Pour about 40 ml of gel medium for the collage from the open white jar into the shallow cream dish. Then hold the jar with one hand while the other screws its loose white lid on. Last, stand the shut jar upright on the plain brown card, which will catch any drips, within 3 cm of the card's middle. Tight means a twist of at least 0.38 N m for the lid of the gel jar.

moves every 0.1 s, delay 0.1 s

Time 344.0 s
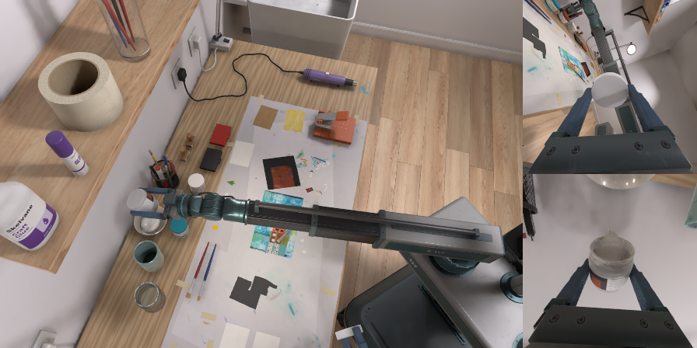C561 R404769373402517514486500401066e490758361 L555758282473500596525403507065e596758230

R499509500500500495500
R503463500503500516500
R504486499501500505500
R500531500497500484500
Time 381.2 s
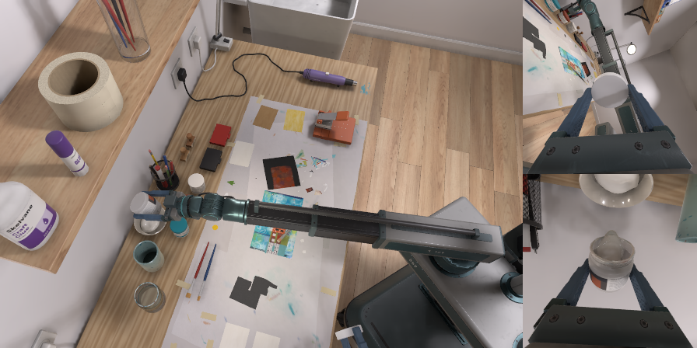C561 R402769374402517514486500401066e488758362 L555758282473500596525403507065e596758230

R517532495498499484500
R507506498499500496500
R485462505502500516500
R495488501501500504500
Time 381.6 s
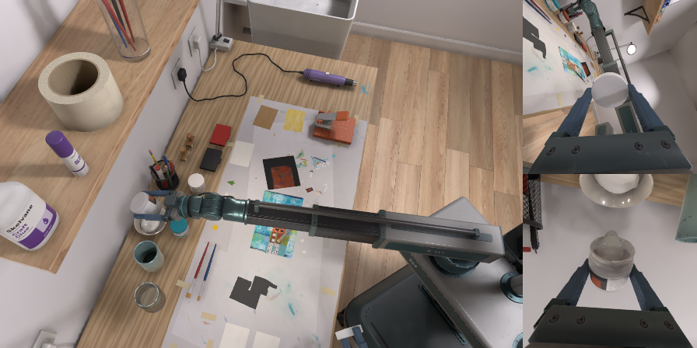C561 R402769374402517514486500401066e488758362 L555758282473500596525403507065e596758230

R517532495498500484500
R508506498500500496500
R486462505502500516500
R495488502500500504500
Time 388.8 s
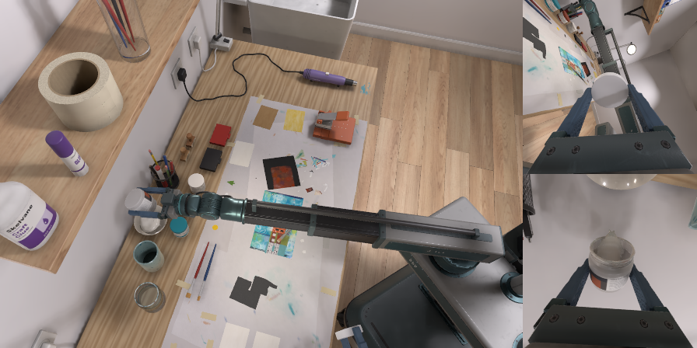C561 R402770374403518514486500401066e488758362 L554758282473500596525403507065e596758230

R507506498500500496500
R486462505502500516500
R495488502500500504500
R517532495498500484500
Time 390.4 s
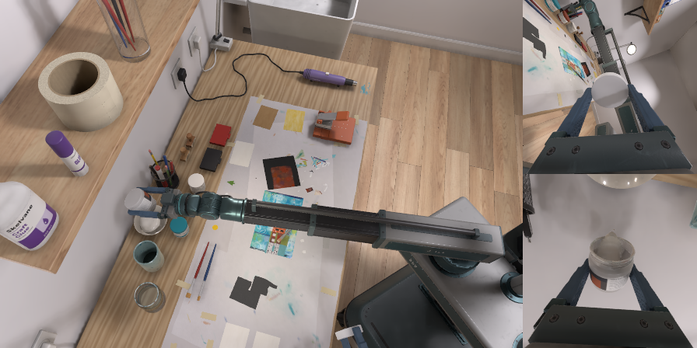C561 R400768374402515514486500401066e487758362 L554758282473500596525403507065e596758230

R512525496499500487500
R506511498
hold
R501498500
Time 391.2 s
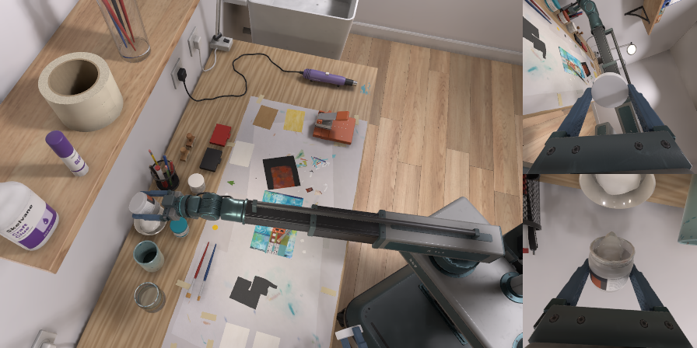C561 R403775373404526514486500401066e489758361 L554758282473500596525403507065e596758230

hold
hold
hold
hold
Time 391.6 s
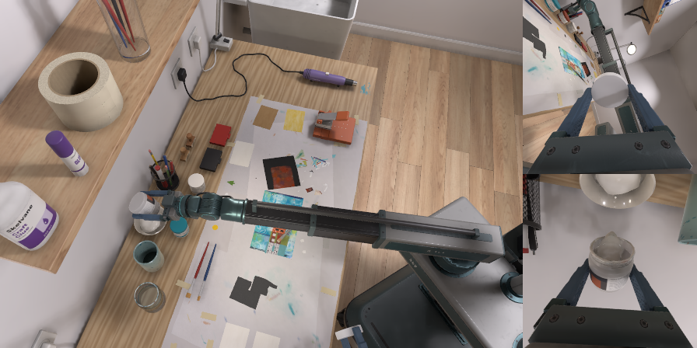C561 R403775373404526514486500401066e489758361 L554758282473500596525403507065e596758230

hold
hold
hold
hold
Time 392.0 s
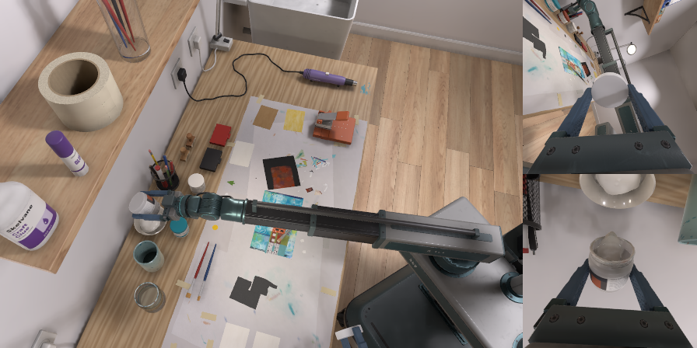C561 R403775373404526514486500401066e489758361 L554758282473500596525403507065e596758230

hold
hold
hold
R493474502501500511500
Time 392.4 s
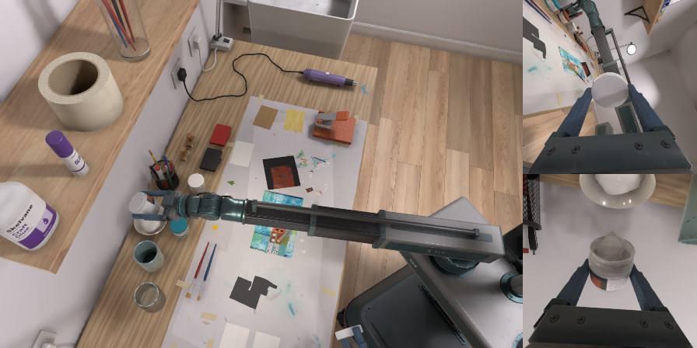C561 R403775373404526514486500401066e489758361 L554758282473500596525403507065e596758230

R489460503502500518500
R505498499500500500500
R521538494497500481500
R508509498499500495500
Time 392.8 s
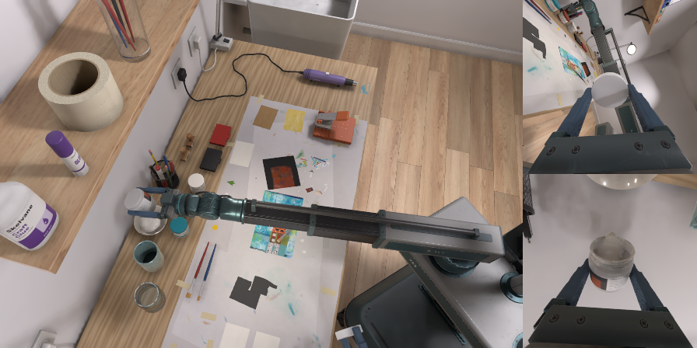C561 R404775373404526514486500401066e490758361 L554758282473500596525403507065e596758230

R486463504502500516500
R496488502501500504500
R517532495498500484500
R507506498500500496500
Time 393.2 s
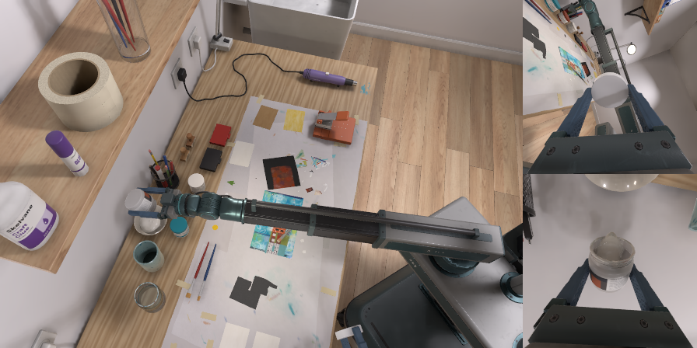C561 R404775373404526514486500401066e490758361 L554758282473500596525403507065e596758230

R485462504502500516500
R495488502500500504500
R517532495498500484500
R508506498500500496500
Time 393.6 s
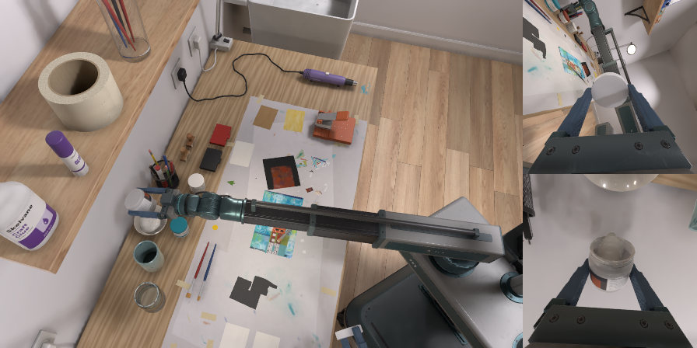C561 R404775373404526514486500401066e490758361 L554758282473500596525403507065e596758230

R486462504502500516500
R495488502500500504500
R516532495498500484500
R507506498500500496500
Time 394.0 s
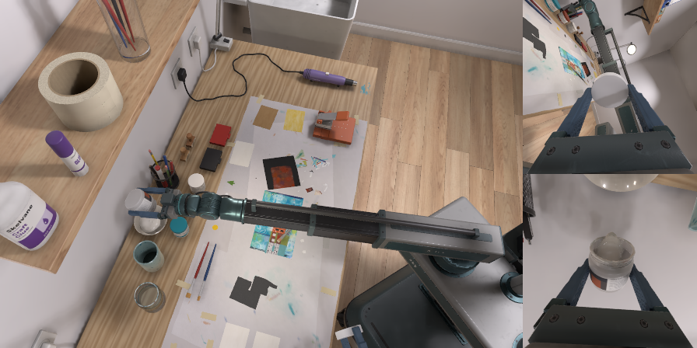C561 R404775373404526514486500401066e490758361 L554758282473500596525403507065e596758230

R486462504502500516500
R495488502500500504500
R517532495498500484500
R507506498500500496500
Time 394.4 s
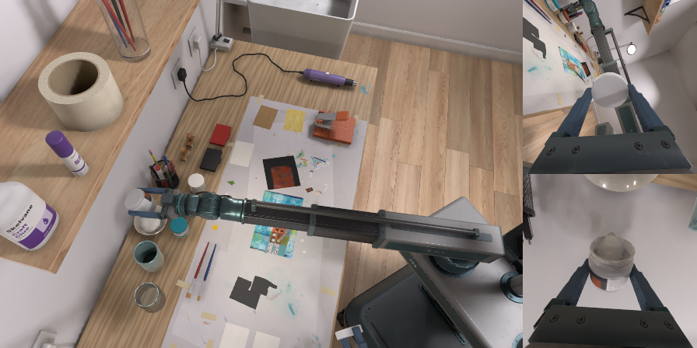C561 R404775373404526514486500401066e490758361 L554758282473500596525403507065e596758230

R486462504502500516500
R495488502500500505500
R517532496498500484500
R507506498500500496500
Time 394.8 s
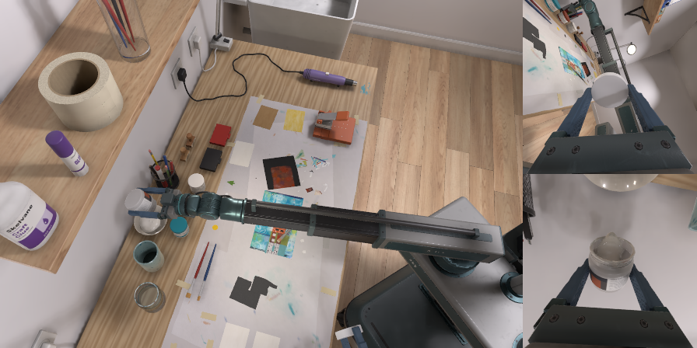C561 R404775373404526514486500401066e490758361 L554758282473500596525403507065e596758230

R486462504502500516500
R495488501500500504500
R517532495498500484500
R507506498500500496500
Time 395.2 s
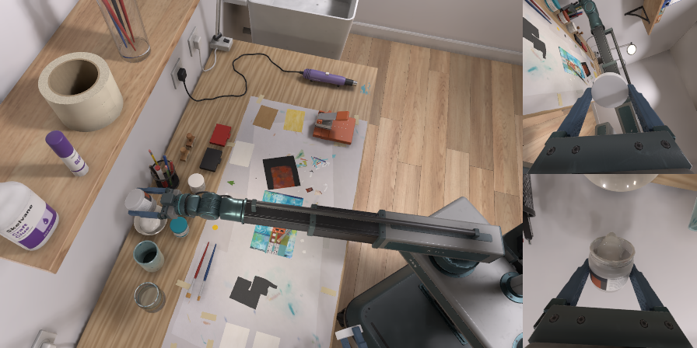C561 R404775373404526514486500401066e490758361 L554758282473500596525403507065e596758230

R486462505502500516500
R495488502500500504500
R517532495498500484500
R507506498500500496500
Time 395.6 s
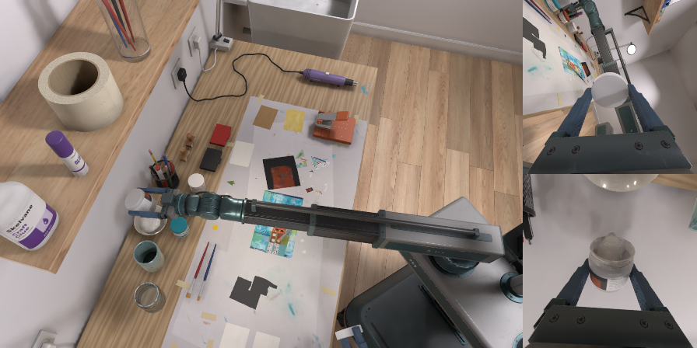C561 R404775373404526514486500401066e490758361 L554758282473500596525403507065e596758230

R486462504502500516500
R495488502500500504500
R517532495498500484500
R507506498500500496500
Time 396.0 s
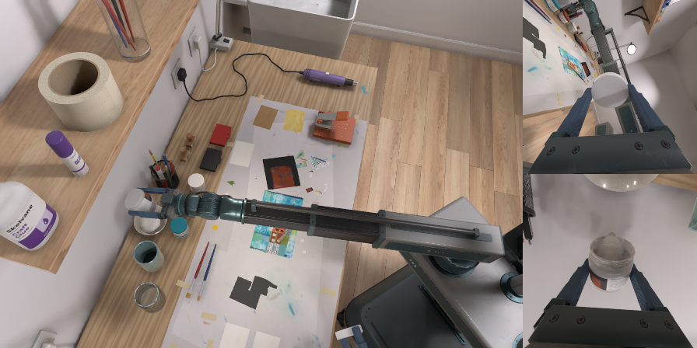C561 R404775373404526514486500401066e490758361 L554758282473500596525403507065e596758230

R486462504502500516500
R495488502500500504500
R517532495498500484500
R507506498500500496500
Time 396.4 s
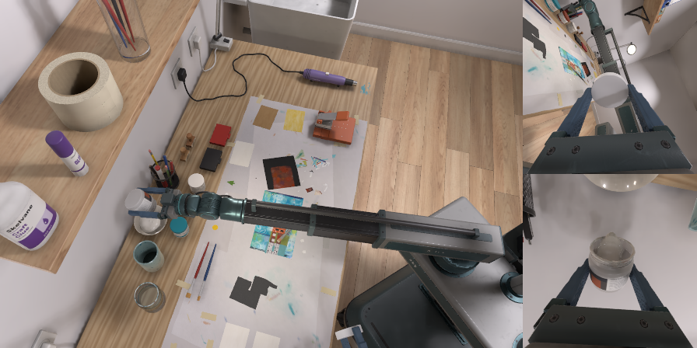C561 R404775373404526514486500401066e490758361 L554758282473500596525403507065e596758230

R486462504502500516500
R495488502500500504500
R517532495498500484500
R507506498500500496500
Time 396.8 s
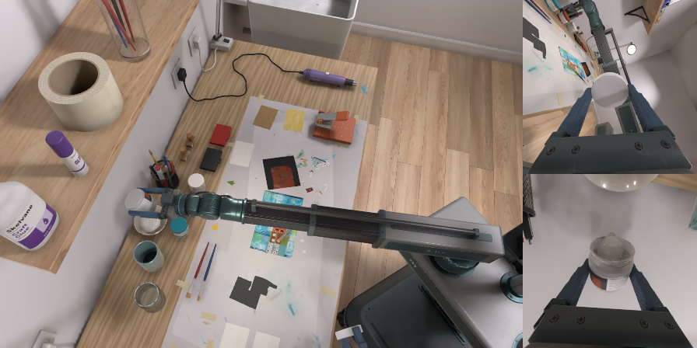C561 R404775373404526514486500401066e490758361 L554758282473500596525403507065e596758230

R486462504502500516500
R495488502500500504500
R517532495498500484500
R507506498500500496500
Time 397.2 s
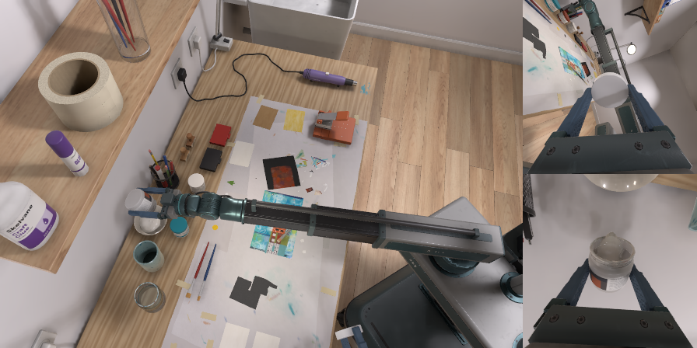C561 R404775373404526514486500401066e490758361 L554758282473500596525403507065e596758230

R486462504502500516500
R495488502500500504500
R516532495498499484500
R507506498500500496500
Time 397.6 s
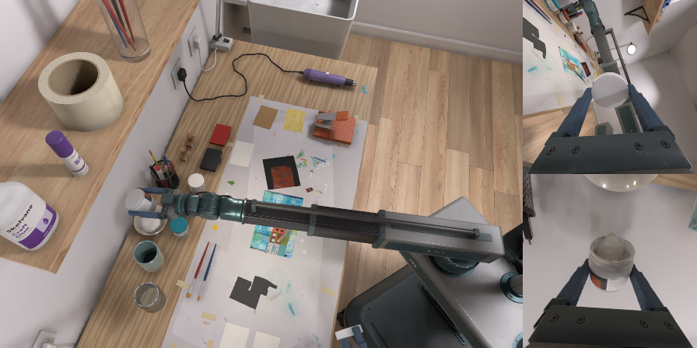C561 R404775373404526513486500401066e490758361 L554758282473500596525403507065e596758230

R486462504502500516500
R495488501500500504500
R517532496498500484500
R507506498500500496500
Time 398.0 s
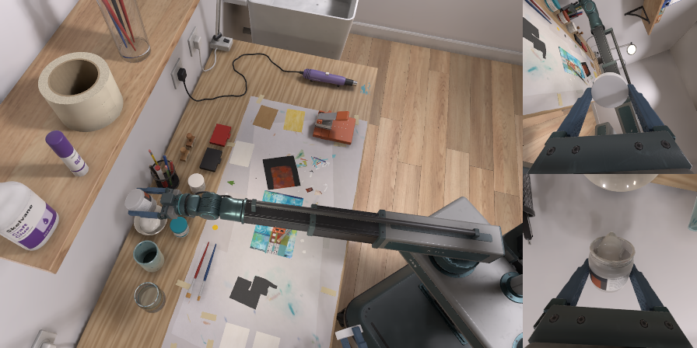C561 R404775373404526513486500401066e490758361 L554758282473500596525403507065e596758230

R485460505502500517500
R488476504501500510500
R506516498499500491500
R512525496498500487500
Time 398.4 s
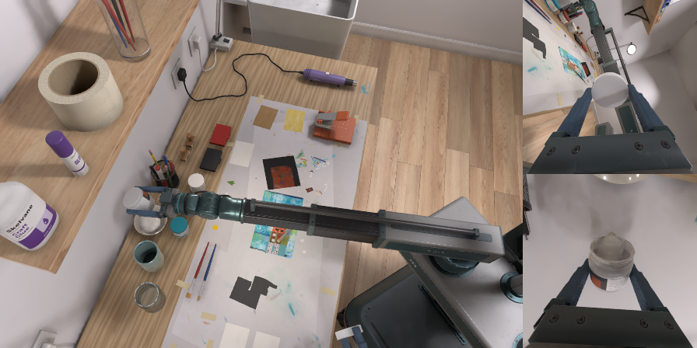C561 R402772374403521514486500401066e488758362 L554758282473500596525403507065e596758230

hold
hold
R501498500
hold
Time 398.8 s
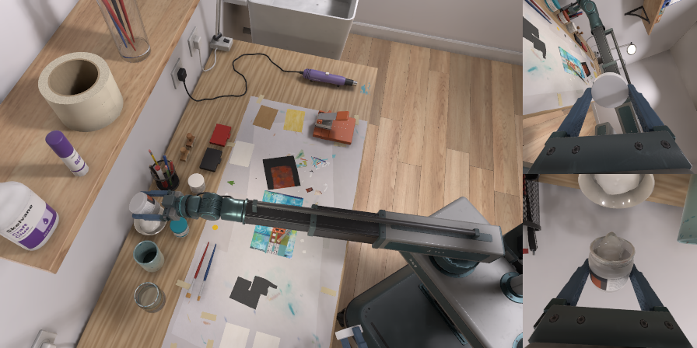C561 R403775373404526513486499401066e489758361 L554758282473500596525403507065e596758230

hold
hold
R493474502502500511500
R488459504503500518500
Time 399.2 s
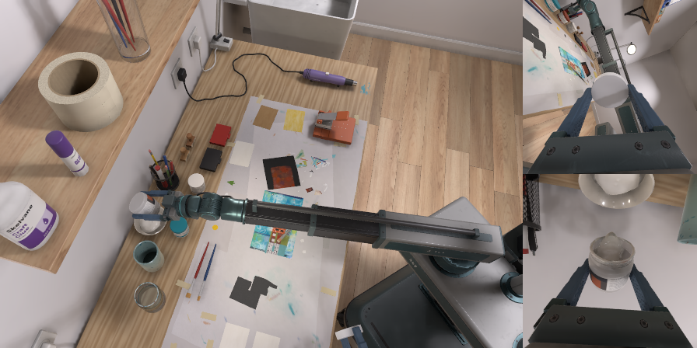C561 R402772374403521514486500401066e488758361 L554758282473500596525403507065e596758230

R504498499500500500500
R522539494497500481500
R509509498499500495500
R486463504503500516500
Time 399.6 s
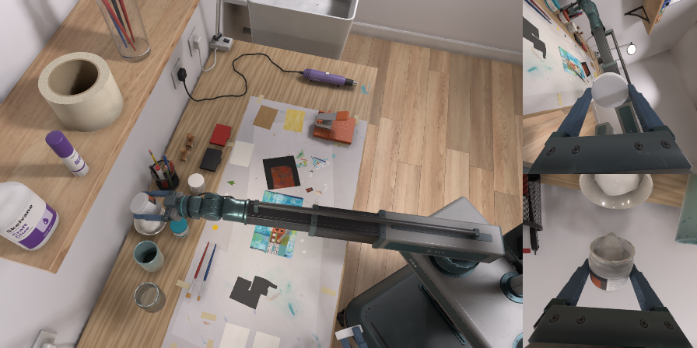C561 R405774373404525513486500401066e490758361 L555758282473500596525403507065e596758230

R495488502501500504500
R516532495498500484500
R507506498499500496500
R486462504502500516500
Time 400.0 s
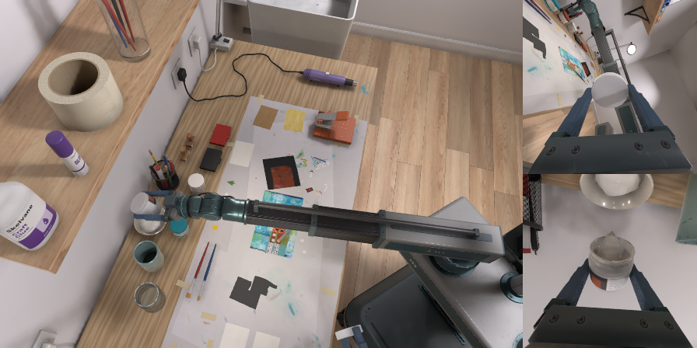C561 R404774373404525514486500401066e490758361 L555758282473500596525403507065e596758230

R496488502501500504500
R517532495498500484500
R507506498499500496500
R485462504502500516500
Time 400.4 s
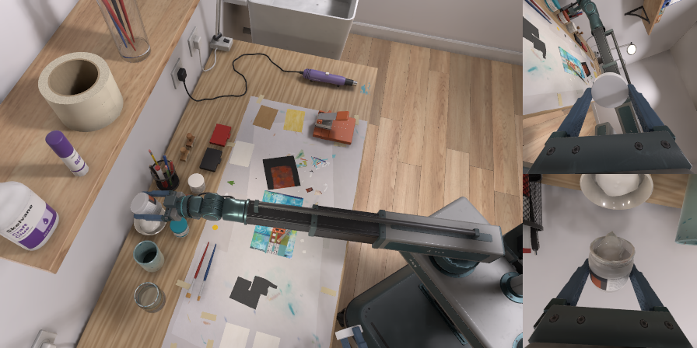C561 R405774373404525514486500401066e490758361 L555758282473500596525403507065e596758230

R495488502501500504500
R517532495498500484500
R508506498499500496500
R486462504502500516500
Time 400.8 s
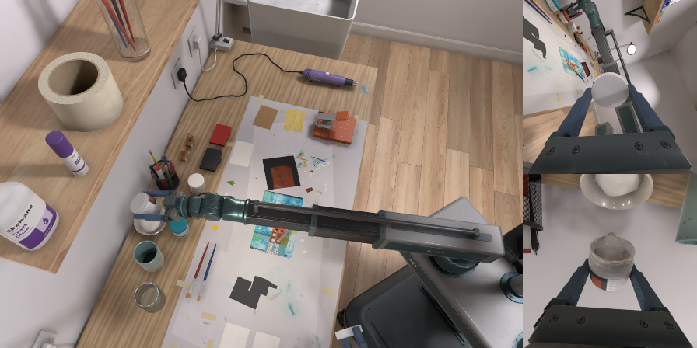C561 R405774373404525514486500401066e490758361 L555758282473500596525403507065e596758230

R495488502501500504500
R516532495498500484500
R507506498499500496500
R486462504502500516500
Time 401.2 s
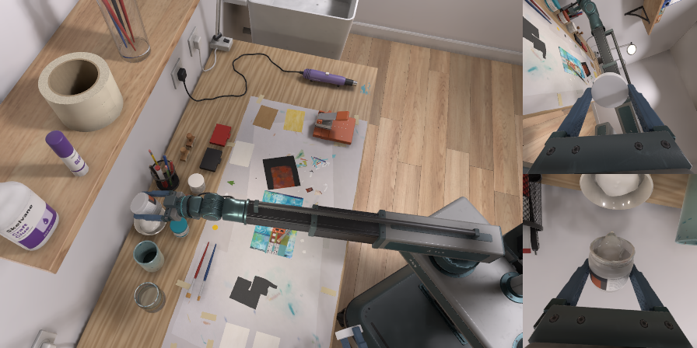C561 R405774373404525514486500401066e490758361 L555758282473500596525403507065e596758230

R495488502501500505500
R517532495498500484500
R507506498499500496500
R486462504502500516500
